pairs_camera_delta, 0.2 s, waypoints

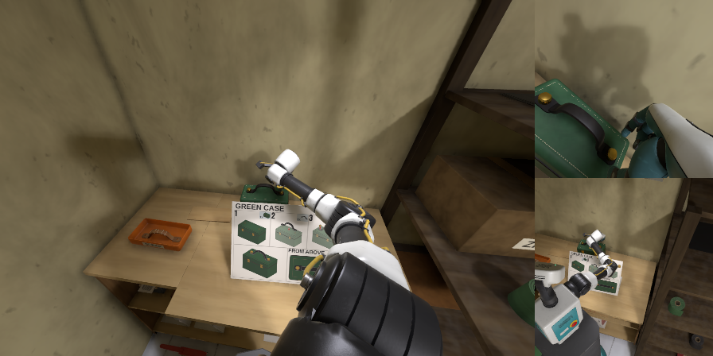R 58 31 928, 0 79 61, -1 -61 79, 29, tips 14 16 125, 16 77 126, 6 43 72, -10 40 64, -22 40 56. Base. Head -54 37. Camera 1568, 0 -80 -60

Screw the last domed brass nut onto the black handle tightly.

position x=-19 y=-24 z=-38 rotation rx=-0.5 ry=-4.6 rz=-3.5 grip=-1 thumb thumb_x=+0 thumb_y=+0 thumb_z=+0 index index_x=+0 index_y=+0 index_z=+0 middle middle_x=+0 middle_y=+0 middle_z=+2 ring ring_x=+0 ring_y=+0 ring_z=+1 little little_x=+0 little_y=+0 little_z=+2 | base forward=+0 left=+0 turn_left=+0.0 | head pan=+0.4 tilt=+0.0
